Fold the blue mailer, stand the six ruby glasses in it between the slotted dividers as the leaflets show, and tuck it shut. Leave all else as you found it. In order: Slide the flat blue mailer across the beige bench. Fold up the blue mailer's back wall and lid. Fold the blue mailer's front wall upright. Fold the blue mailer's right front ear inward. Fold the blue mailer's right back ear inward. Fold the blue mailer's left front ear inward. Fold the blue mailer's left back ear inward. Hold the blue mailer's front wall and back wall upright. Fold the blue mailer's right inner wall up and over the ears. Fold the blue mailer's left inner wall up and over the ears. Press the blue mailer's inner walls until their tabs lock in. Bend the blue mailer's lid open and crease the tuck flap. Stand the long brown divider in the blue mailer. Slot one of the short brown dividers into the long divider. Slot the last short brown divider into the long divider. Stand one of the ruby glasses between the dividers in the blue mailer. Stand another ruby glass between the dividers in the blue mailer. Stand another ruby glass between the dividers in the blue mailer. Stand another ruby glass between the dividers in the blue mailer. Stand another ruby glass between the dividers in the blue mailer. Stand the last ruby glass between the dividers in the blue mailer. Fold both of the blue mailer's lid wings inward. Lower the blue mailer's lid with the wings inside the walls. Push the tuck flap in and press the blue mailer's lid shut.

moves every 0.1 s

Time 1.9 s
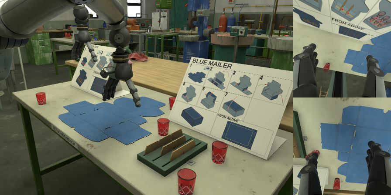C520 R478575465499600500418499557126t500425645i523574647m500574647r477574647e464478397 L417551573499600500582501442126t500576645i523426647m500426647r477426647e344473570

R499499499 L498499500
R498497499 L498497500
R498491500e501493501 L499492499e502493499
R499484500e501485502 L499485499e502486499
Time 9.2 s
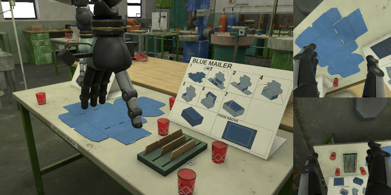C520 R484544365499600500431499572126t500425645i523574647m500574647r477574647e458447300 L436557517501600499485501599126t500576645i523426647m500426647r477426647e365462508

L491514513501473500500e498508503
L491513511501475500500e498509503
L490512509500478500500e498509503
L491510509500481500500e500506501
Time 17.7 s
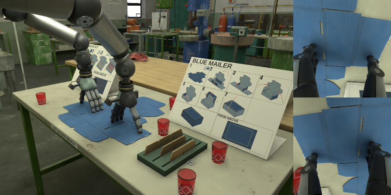C520 R481604470500600501431500572126t500424645i523575646m500574646r477574646e461492410 L429603524501600500431501572126t500577644i523425646m500425646r477426646e368491506

R482505480 L480508478
R477505475e515493481 L475507474i500502501m500501501
R475505472e514495481 L474506472t500496502r500501501
R475505472t500502501e513500481 L474506471m500502501
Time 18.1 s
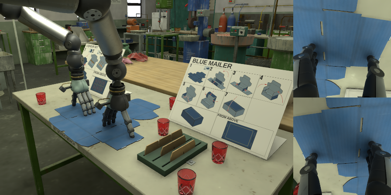C520 R472604461500600501431500572126t500423644i523575646m500575646r477575646e469488401 L421603515501600500431501572126t500577644i523425646m500425647r477425646e360488512

R476506473i500499501e510501484 L474505472i500503501r500502501
R476506473 L475505472t500496502
R476506472 L475505472t500495502
R475506472i500498500m500499500 L475505472r500501500e492501504
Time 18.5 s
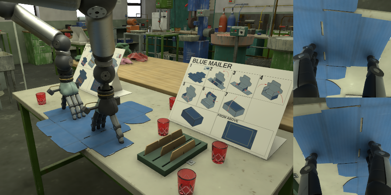C520 R463604451500600501431499572126t500423644i523575647m500575646r477575646e473486393 L412603505501600500431501572126t500577644i523426646m500426647r477426647e353487516

R475506472t500503501r500499500 L475505472i500502501
R476506473m500499501r500499501 L476505473t500494502
R480506477t500504502m500499501 L479505477
R484506482i500498501 L483505482
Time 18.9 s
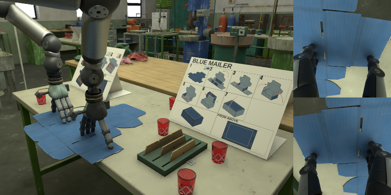C520 R456604442500600501431499572126t500423644i523574646m500574647r477574647e476486386 L404603496501600500431501572126t500577644i523425646m500426647r477426646e348487518

R489506488 L489505488t500493503i500503502
Rr500499500 Lm500502500
Rt500505502r500499500
Li500504501
Lt500492503m500502501
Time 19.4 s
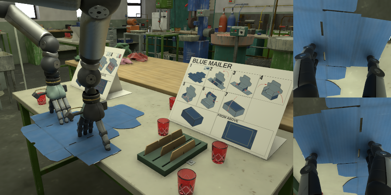C520 R454604441500600501431499572126t500423644i523574646m500574647r477574647e477486385 L402603494501600500431500572126t500577644i523425647m500426646r477426646e347487519

R499506498t500506502i500498501 L499505499
R501506500 L501505501
R503506502499501500500 L504505503t500492504
R504506503t500506503i500498502 L506505505
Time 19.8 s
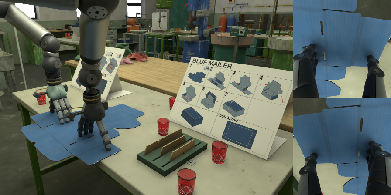C520 R455604441500600500431500572126t500424644i523575646m500575646r477575646e476487386 L403603495500600500431500572126t500577644i523425646m500426646r477426646e348487518

R503506503m500498501 Lt500491504i500505502r500502501
Rr500498501
Lm500503501
Rt500507503i500497501
R502506502m500497501r500497501 L502505502t500491503m500503502
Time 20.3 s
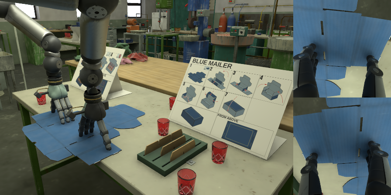C520 R455604441499600500431499572126t500424645i523574647m500574647r477575647e476487386 L404603495500600500431500572126t500577645i523426646m500426646r477426646e349487518

R505506504m500497500 L504505504
R507506506 L506505506t500490503
Ri500497500 L505505504t500491503
Rm500498501 L502505502r500503501
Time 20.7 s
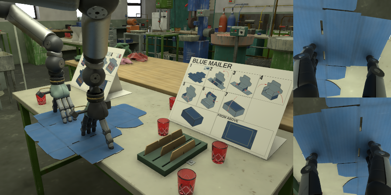C520 R457604443499600500431500572126t500423645i523574647m500574646r477574647e476487387 L405603497500600500431500572126t500575645i523426647m500425647r477425646e349487518

Lm500504501
Rt500508503
R501504500t500506502i500496501m500496501 L502503501500501500500i500504502
R499492500500499499500t500507500i500493500m500493500r500494500e500493503 L504491501500504499500
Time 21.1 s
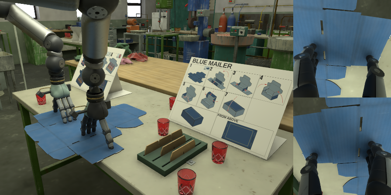C520 R457604443500600500431500572126t500424645i523573646m500573646r477574647e476487387 L406602497500600499432500573126t500574645i523427647m500427647r477426647e350487518

R495480499500495498500t500510500i500490500m500490500r500491500e502483501 L509479500500508498500e504483500
R481478496501484494500t500510499i500490500m500490500r500490500e500483504 L519480498500520496500t500498501i500500499m500499500r500500501
R467483492503474490500t500509499i500490500m500490500r500490499e496487511 L528488497500531494500t500505498i500497498r500499499
R461489491503469489500t500508500i500490500m500490500r500490500e492491518 L533495497499536493500t500507497m500498499r500498499
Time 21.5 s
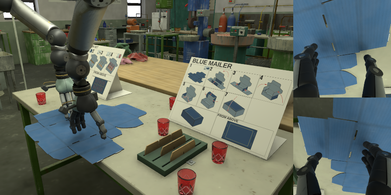C520 R448596441510599504414506550105t500437645i523560646m500559647r477560647e476480389 L416596497506600498461505592126t500571647i523428647m500427647r477427647e353481517

R462492492503468488500t500507500i500489500m500489500r500489500e490492523 L536497499499537493500t500506498i500497499
R463493492502468488500t500506500i500495500m500490500r500490500e486493528 L535499499499536493500
R462493492502468488500t500507500i500494500m500495500r500495500 L537498498499537492500
R462494491503468489500t500507500i500495500m500497500r500496500 L535499498499537493500
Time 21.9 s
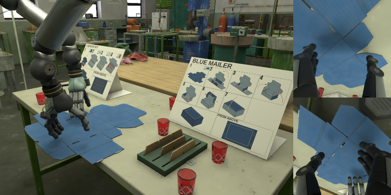C520 R432593438522596516402522505088t500444645i523551646m500550647r477550647e470477400 L432596496513599490516508598126t500576645i523426646m500427647r477426646e361479512

R462493492503468489500t500503500i500497500m500498500 L535497499499537493500e521509485
R462493491503468488500t500510500i500492500m500491500r500491500 L536497498499537492500e522512483
R463494491503469488500t500500499i500499500m500499500r500499500 L533501498499535493500e525516479
R462498491503469488500t500502499 L526508499500528494500e523520479
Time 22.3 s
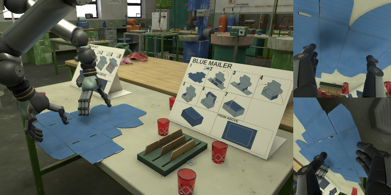C520 R416590435526591533416538461078t500449645i523546646m500545647r477546647e458479416 L447596496515597480565506576126t500576645i523426646m500426647r477426646e371483505

R465507491503471487500t500501500r500503500 L516518498500517496500
R477526495505481489500 L507517499500508498500
R490543499506492491500 L501514499
R504532503t500501500e493530496 L499507500
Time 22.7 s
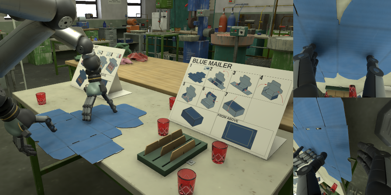C520 R408601434529584545434552446080t500450645i523548646m500548647r477548647e439494428 L450602495515596478573505568126t500576645i523426646m500426647r477426646e376490499

R510512507501501498500e517508487 L499503499e500508498
R509503506e518499489
hold
Li500502501
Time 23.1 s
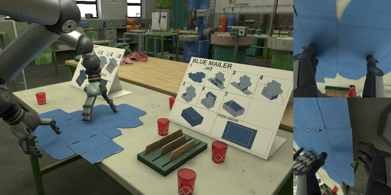C520 R411604436531583546434553447080t500450645i523548646m500548647r477548647e443497425 L451602495515597479573504568126t500576645i523425646m500426647r477426646e375491499

hold
hold
Li500503501
R499499498 Lt500499500i500503502
R499498498
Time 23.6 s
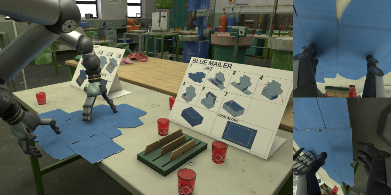C520 R411604436531583546434553447080t500450645i523548646m500548647r477548647e443497425 L451602495515596478573504568126t500576645i523425646m500426647r477426646e376491499

hold
Li500504501
Li500504501
hold
R502499501e509498495 Li500505501
R507498506e520496488 Li500505502
